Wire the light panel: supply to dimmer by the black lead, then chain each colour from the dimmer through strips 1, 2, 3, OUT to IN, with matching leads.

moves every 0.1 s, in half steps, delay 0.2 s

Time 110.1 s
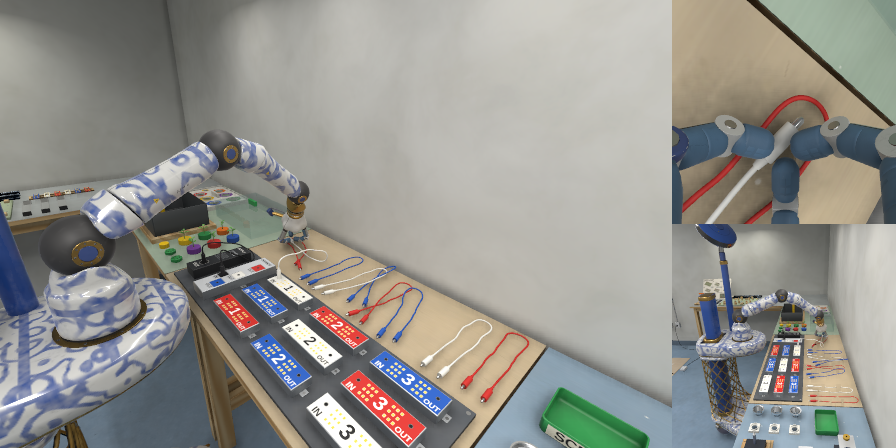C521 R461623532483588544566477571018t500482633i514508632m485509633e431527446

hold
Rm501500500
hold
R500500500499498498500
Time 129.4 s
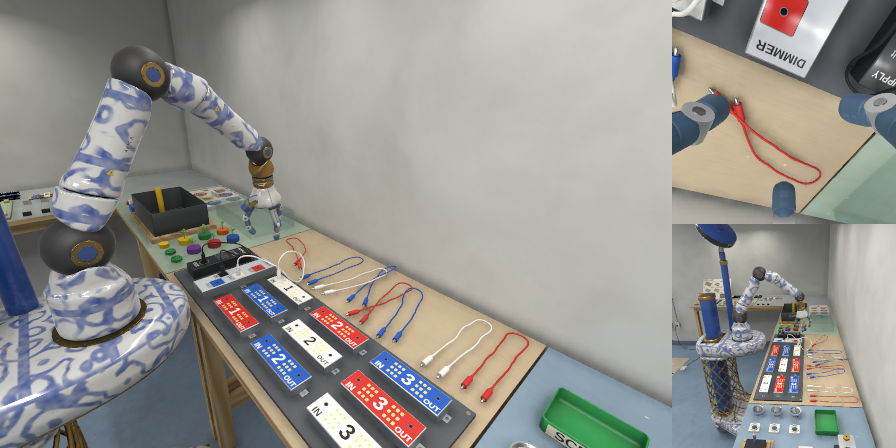C521 R454595485503599515427492568081t500452646i542524646m458524646e412490419

R548532529509418481500
R549534526508416479500
R549536526507416477500
R540542526505428478500
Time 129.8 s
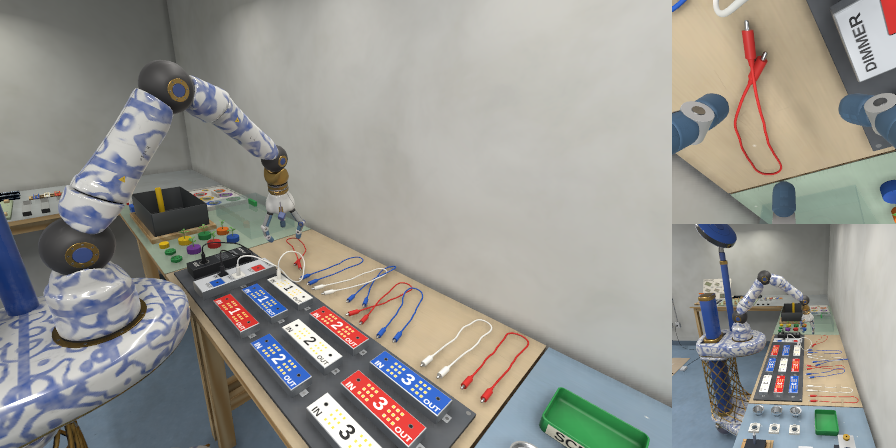C521 R464601491505597522401501515081t500452647i542524646m458524646e422496421

R533552520505442482500
R520554511504466489500
R508546503
R497528499
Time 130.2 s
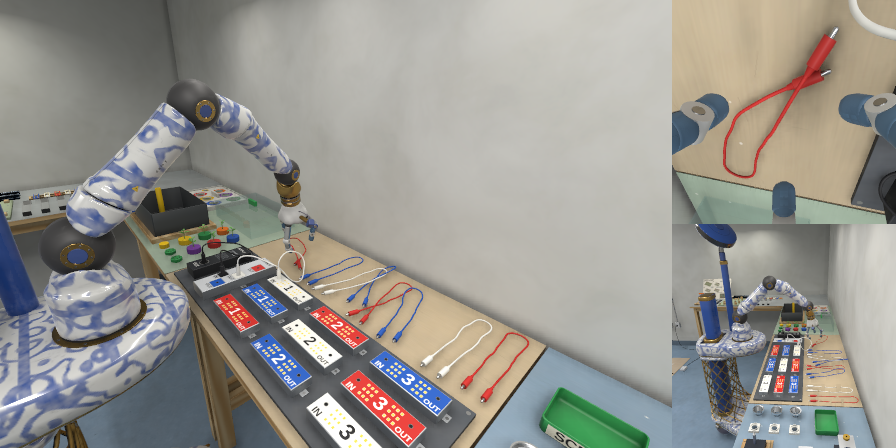C521 R471611495506596527405513473081t500452647i542524646m458524646e432504422

R497510499
hold
hold
R500500500
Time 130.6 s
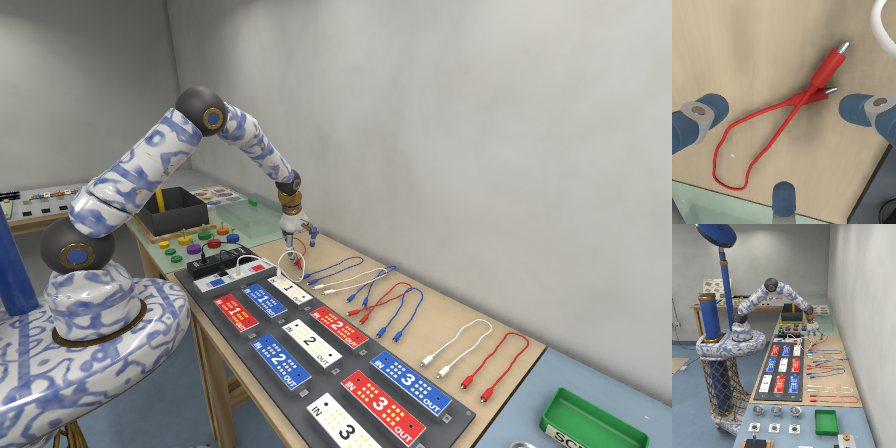C521 R471615495506596527405514473081t500452647i542524646m458524646e433505423

R500504500
R500510500
R500512500
R500512500
R499512498
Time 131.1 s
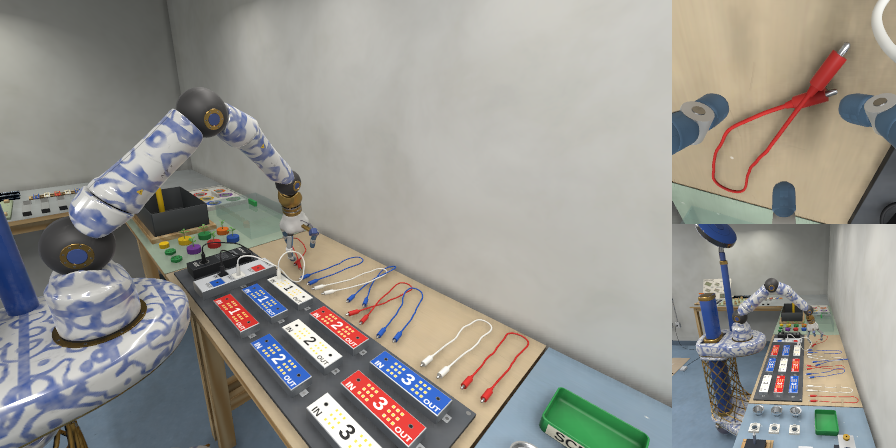C521 R471616495506596527405514473081t500452647i542524646m458524646e434506423

R499512498499500498500
R499510498
R500510500
R500512500
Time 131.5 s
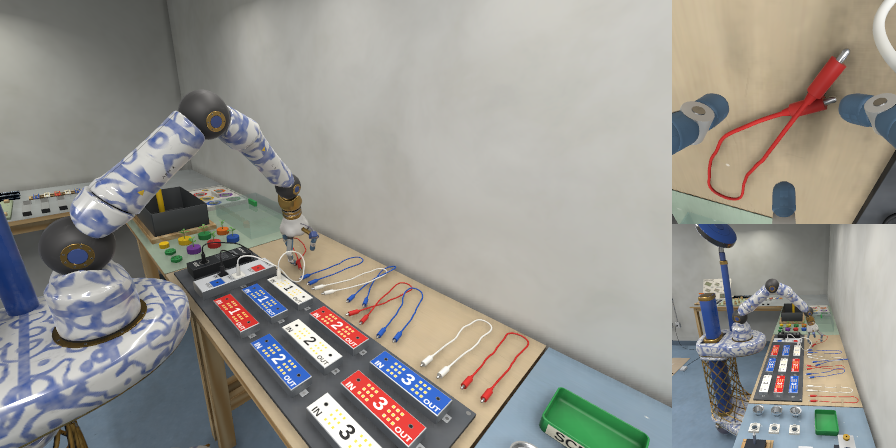C521 R471619495507596527405514473081t500452647i542524646m458524646e434507424

R500512500
R500512500
R500512500
R500510500
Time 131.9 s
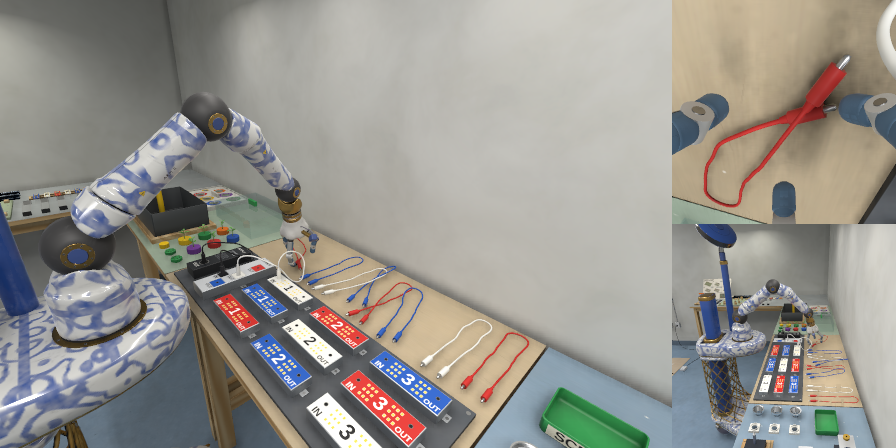C521 R471621495507596527405514473081t500452647i542524646m458524646e435508425

R503506503
R507502506
R510500508
R510498508
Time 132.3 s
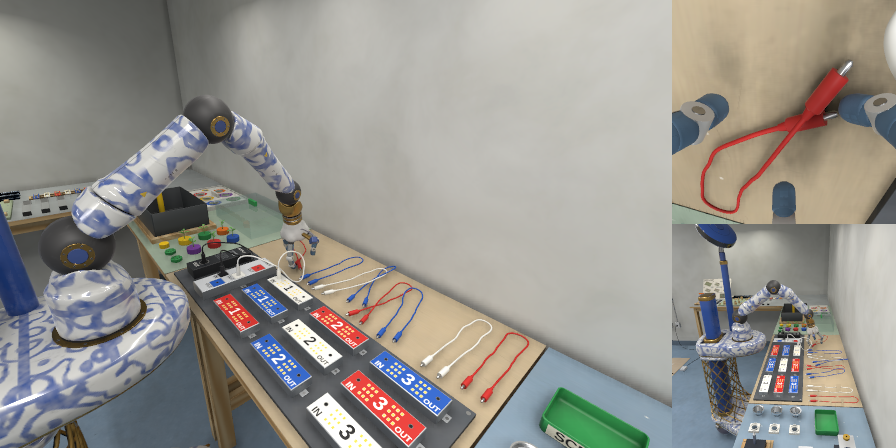C521 R472623496507596527405514473081t500452647i542524646m458524646e436510426

R510498507
R510500507
R510500507
R510500507
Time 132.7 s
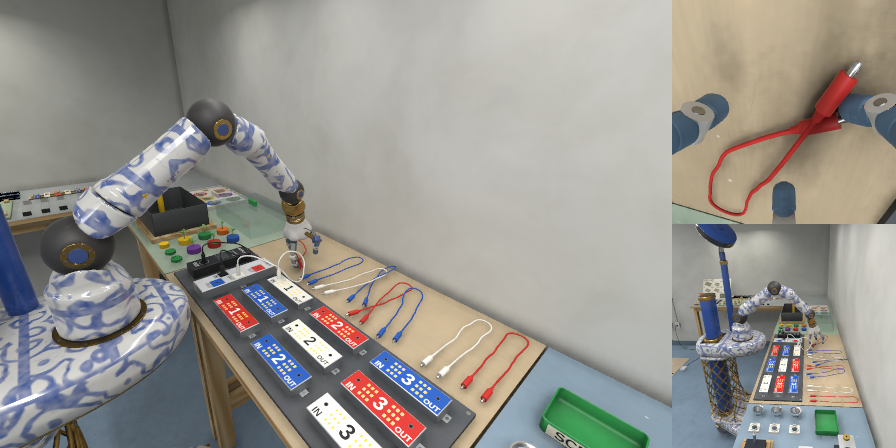C521 R474623497507596527405514473081t500452647i542524647m458524646e437511427

R510498507
R508500507
R509500509
R509500509
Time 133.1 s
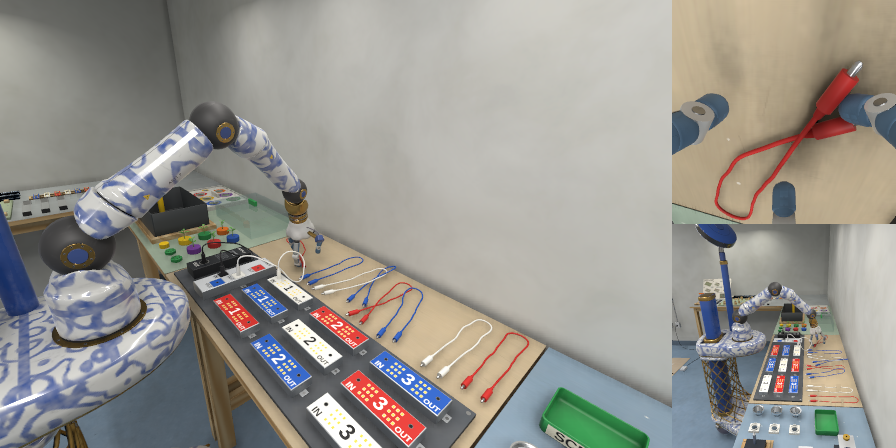C521 R476623499507596527405514473081t500452647i542524647m458524646e438513427

R507498510
R507498510
R506500508
R508500507
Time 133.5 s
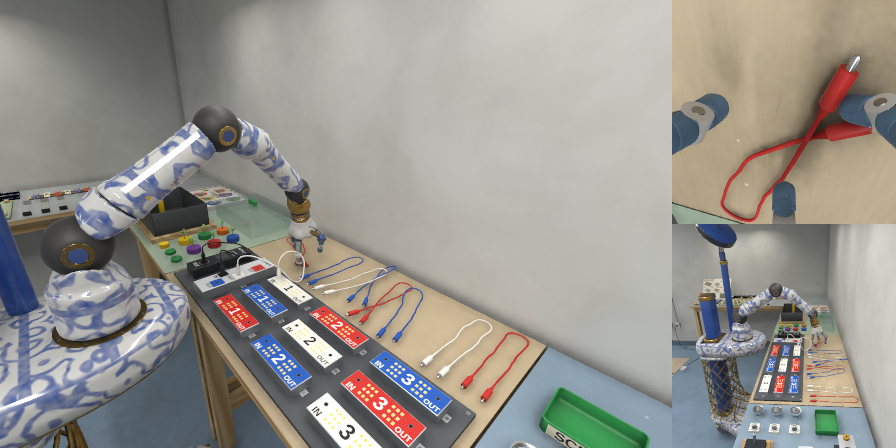C521 R478623501507596527405514473081t500452647i542524647m458524646e438514428

R509500509
R509500509
R509500509
R508500507
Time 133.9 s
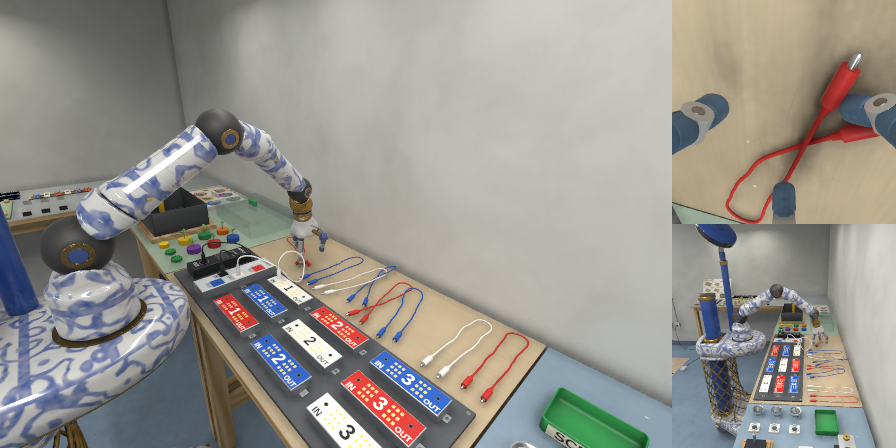C521 R479623503507596527405514473081t500452647i542524647m458524646e439516430

R507500510
R509498509
R509498509
R509498509
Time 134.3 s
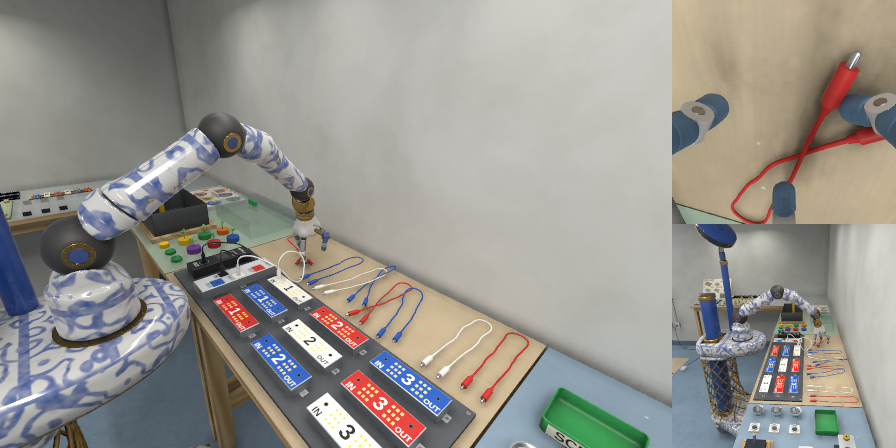C521 R481623505507596527405514473081t500452647i542524647m458524646e440518431

R506500508
R507500510
R509500509
R509500509
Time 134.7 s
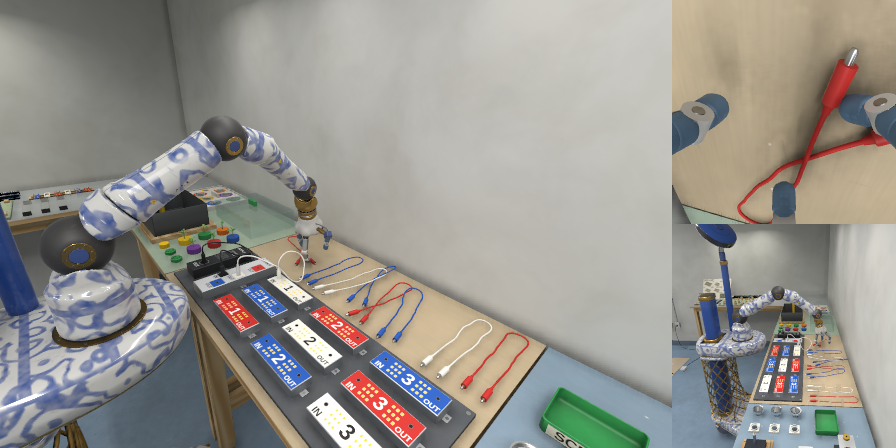C521 R482623506507596527405514473081t500452647i542524647m458524646e440520432

R508500507
R506500508
R509500509
R509500509
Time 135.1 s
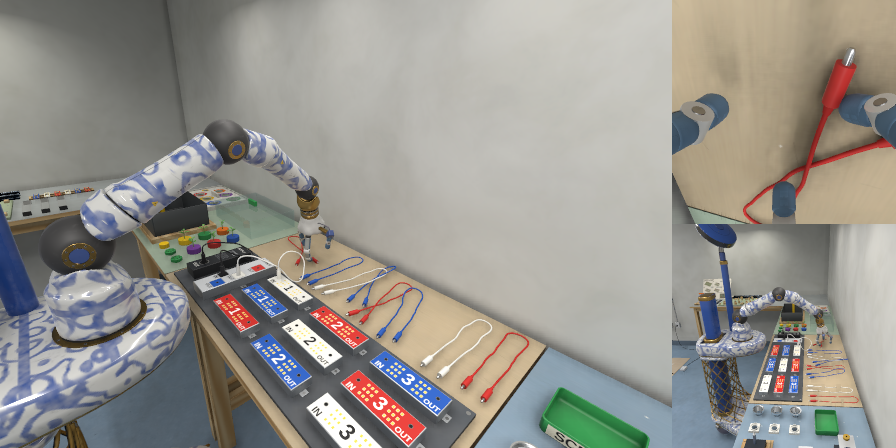C521 R484623508507596527405514473081t500452647i542524647m458524646e441522433

R509498509
R508500507
R508500507
hold
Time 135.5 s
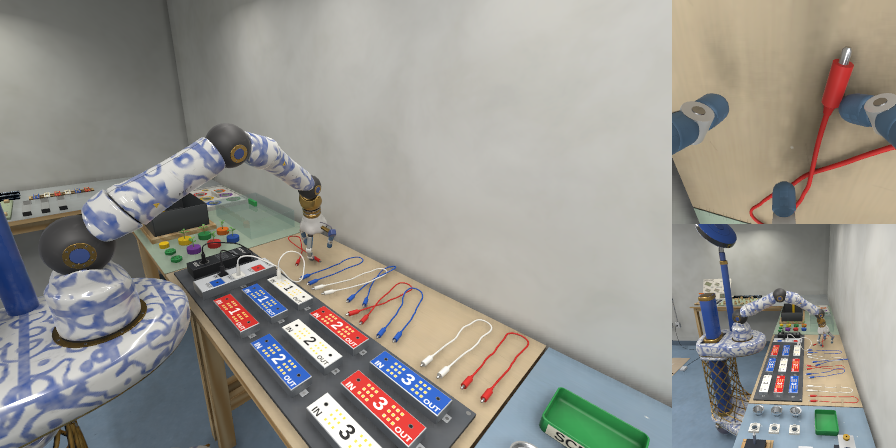C521 R486623510507596527405514473081t500452647i542524647m458524646e442524434

hold
hold
R500480500501500502500
R500460500t500503500i498498500m502499500e490482498
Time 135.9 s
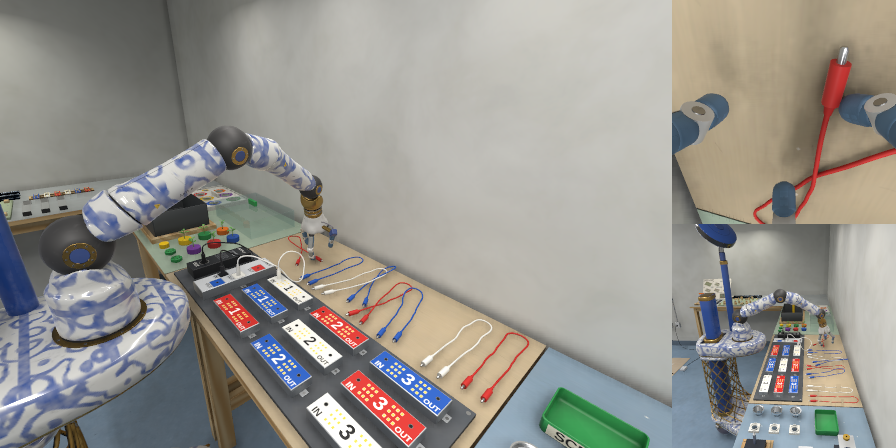C521 R486623511507596527405514473081t500452647i542524647m458524646e442525434

R502444499t500508495i493496495m507496495
R500440500t500512491i490494491m510494491
R500448500t500512489i489494488m511494488
R500462500t500513491i490494491m511494491
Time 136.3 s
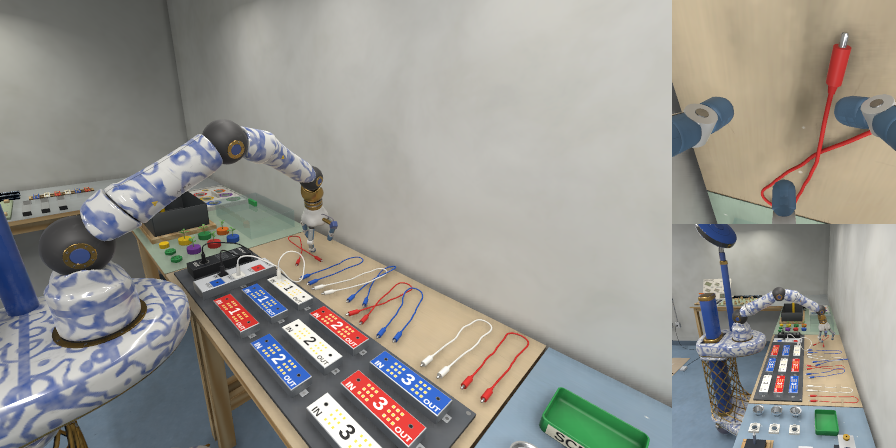C521 R486613511506596527405514473064t500460642i535520642m465520642e439520433

R500480500i490494495m510494495
Ri491495498m509495498
Ri494497499
Rt500502499i495497499m505497499
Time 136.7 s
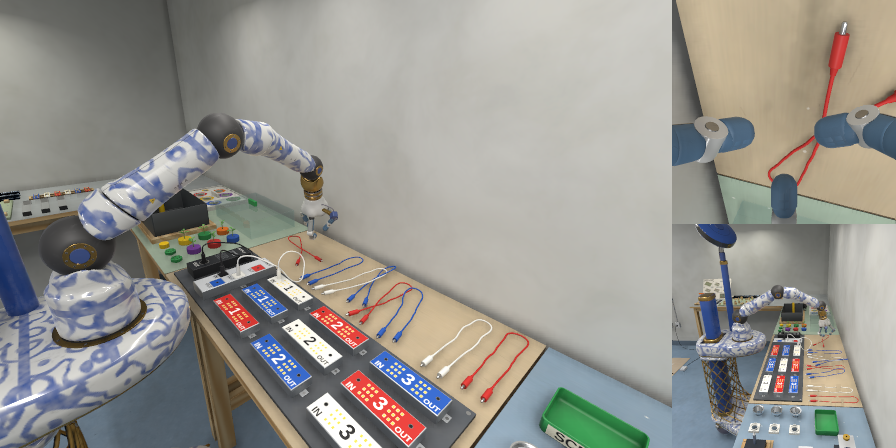C521 R486608511506596527405514473037t500473633i523513633m478513633e439518432

Rt500505500i495497500m504497500
Rt500507500m503498500
Rt500505500i498499500
Rt500501500
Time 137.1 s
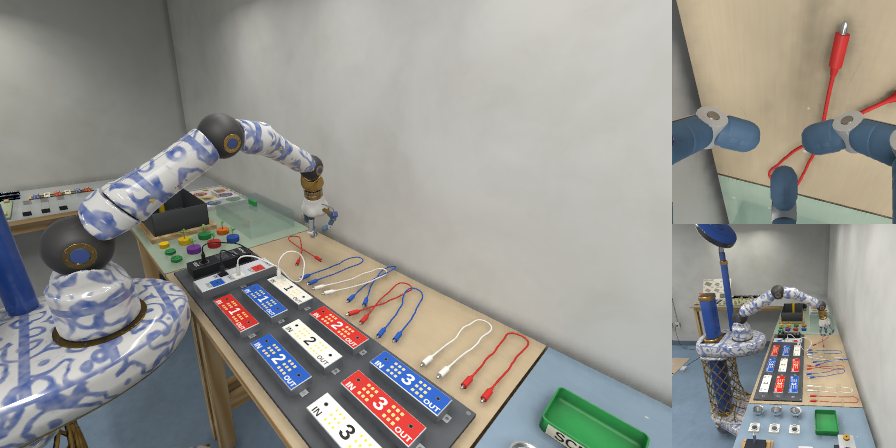C521 R486608511506596527405514473025t500477633i517510633m483510633e439518432

R491502491487498501500t500501498i497498498m504498498
R480504480473494503500t500501500i500500499m501500500
R466508469454490505500t500501499i498499499m502499499
R459512457440486507500t500502501i501501501m499501501
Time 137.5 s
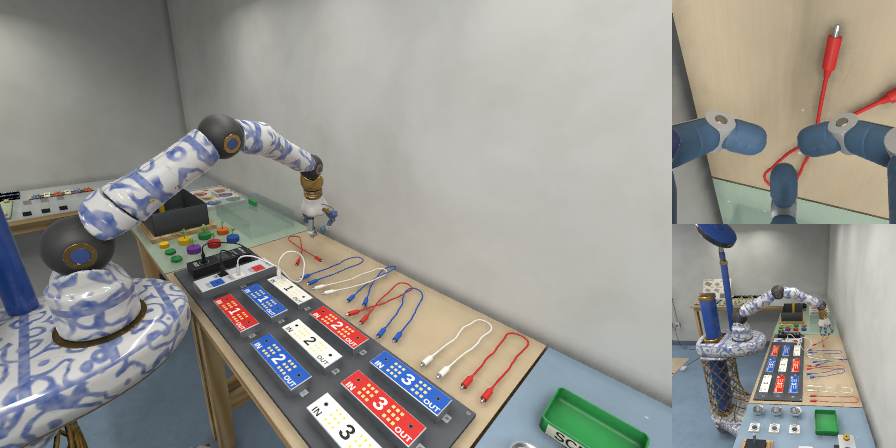C521 R485608508505598519405510470020t500480632i515509632m485509632e437519434

R451514450428484511500
R447520445422484513500
R455538454435488512500m499500500
R471560469455492507500
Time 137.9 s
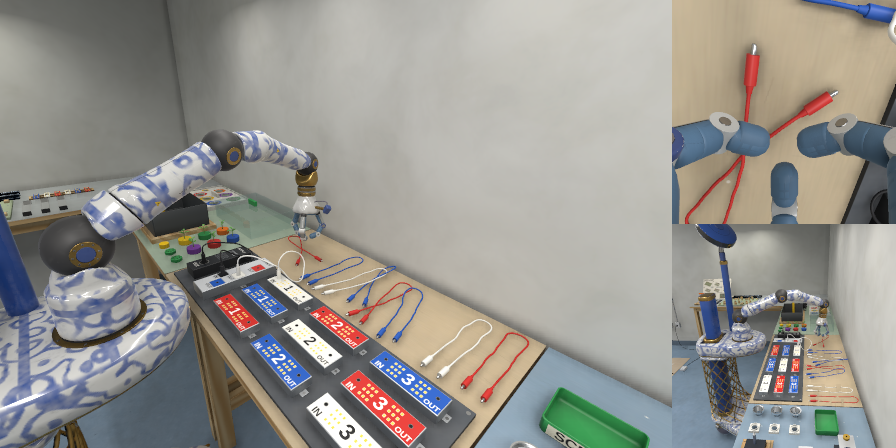C521 R475611497498596473409488462021t500482633i516509633m485509633e433533448

R485564482476496504500
R492552493
R498528496
hold
